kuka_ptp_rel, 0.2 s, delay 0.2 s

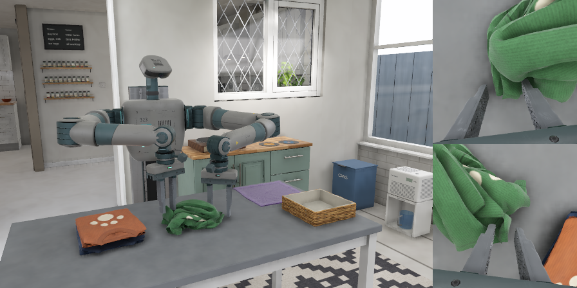R joints 93 19 -93 87 -88 88 -137, 646 -43 69, 0 0 -100, 42 -91 0, 32. L joints 90 32 -96 96 89 -84 33, 632 155 20, 0 0 -100, -51 -86 0, 56. Torso joints 581. Base. Camera 1800 -228 517, -94 30 -19, 31 95 -1

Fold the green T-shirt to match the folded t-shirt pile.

L: PTP_REL {A1 -0.05, A2 0.01, A3 0.04, A4 -0.13, A5 0.06, A6 0.07, A7 -0.17}
L: GRIP(47.6)
